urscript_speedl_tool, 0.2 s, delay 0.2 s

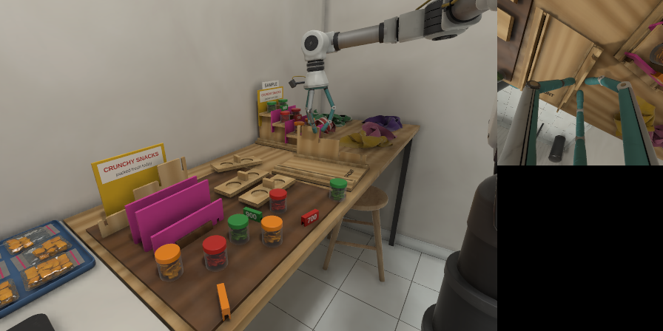R 241 240 952, 5 100 -7, 61 2 79, 23, tips 0 -19 200, 15 9 199, -15 9 199. Base. Camera 370, -2 36 93, 100 6 0

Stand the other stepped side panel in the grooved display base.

speedl(in_tool([0.038, -0.100, -0.122, 0.00, 0.04, 0.13]), a=5)
rq_move(216)
set_thumb([0.000, -0.005, 0.000])
set_index([0.000, 0.000, 0.000])
set_middle([-0.008, 0.005, -0.001])
set_base([0.000, 0.000, 0.00])
